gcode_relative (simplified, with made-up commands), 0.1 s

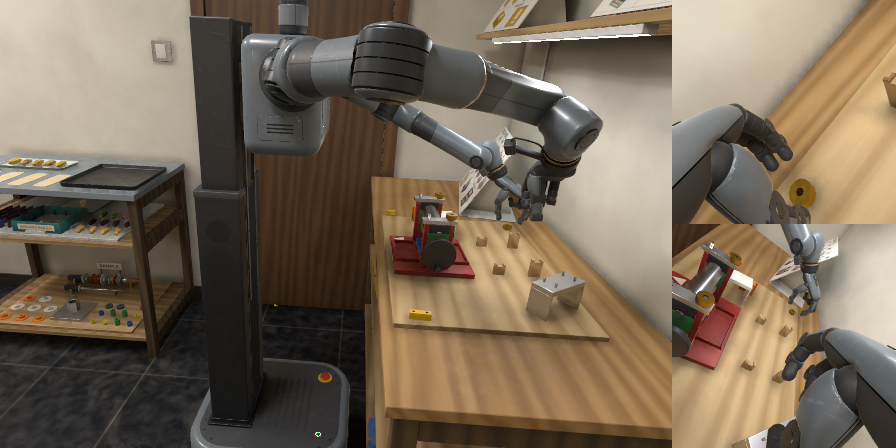R 569 -212 987, 1 1 -100, 26 97 1, 28, tips 18 16 108, 27 77 109, 6 44 75, -13 40 66. L 708 280 806, 0 -2 -100, -95 32 -1, 47, tips 17 -15 123, 26 -79 124, 6 -79 124, -13 -40 67. Base. Camera 214 -1068 1283, -4 93 -37, 100 6 4

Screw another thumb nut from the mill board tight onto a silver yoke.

T1 G91 G1 X0.0 Y0.0 Z0.0 A0.0 B0.0 C0.0 S27.6
T2 G91 G1 X0.0 Y0.0 Z0.0 A0.0 B0.0 C0.0 S47.4
